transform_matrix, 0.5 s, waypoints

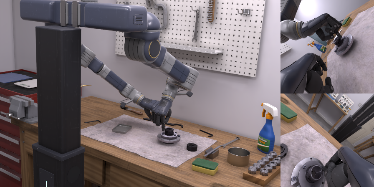R 457 -79 73, 0 0 -100, -100 -8 0, 0, tips 21 44 80, 17 47 124, 6 43 74, -10 40 66, -22 39 60. L 572 21 56, 30 -41 -86, 9 91 -41, 8, tips 17 -31 106, 18 -64 107, 7 -44 74, -10 -40 66, -21 -39 59. Base. Camera -932 -956 677, 78 57 -26, 60 -80 4
right matrix: 0.080 -0.997 0.003 0.457 -0.997 -0.080 -0.004 -0.079 0.005 -0.002 -1.000 0.073; gripper: 0.000; thumb: 0.021 0.044 0.080; index: 0.017 0.047 0.124; middle: 0.006 0.043 0.074; ring: -0.010 0.040 0.066; little: -0.022 0.039 0.060
left matrix: -0.948 0.090 0.304 0.572 -0.047 0.909 -0.415 0.021 -0.314 -0.408 -0.858 0.056; gripper: 0.008; thumb: 0.017 -0.031 0.106; index: 0.018 -0.064 0.107; middle: 0.007 -0.044 0.074; ring: -0.010 -0.040 0.066; little: -0.021 -0.039 0.059
base: 0.000 0.000 0.000

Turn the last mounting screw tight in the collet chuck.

right matrix: 0.074 -0.997 0.004 0.455 -0.997 -0.074 -0.005 -0.081 0.005 -0.003 -1.000 0.062; index: 0.017 0.047 0.125; middle: 0.006 0.043 0.075
left matrix: -0.948 0.090 0.304 0.571 -0.047 0.909 -0.414 0.020 -0.314 -0.407 -0.858 0.056
